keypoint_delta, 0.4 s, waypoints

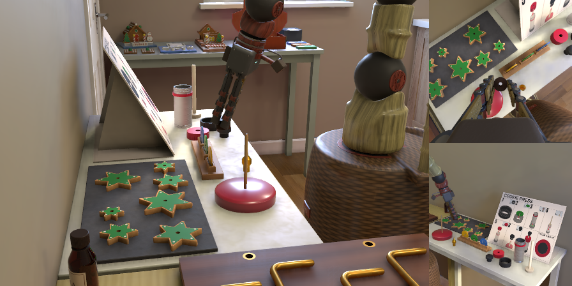R 26 335 1125, -29 95 14, 39 -1 92, 31. Camera 512, 0 34 94, 100 0 0

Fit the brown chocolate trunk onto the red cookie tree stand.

R529478458517500467473501466
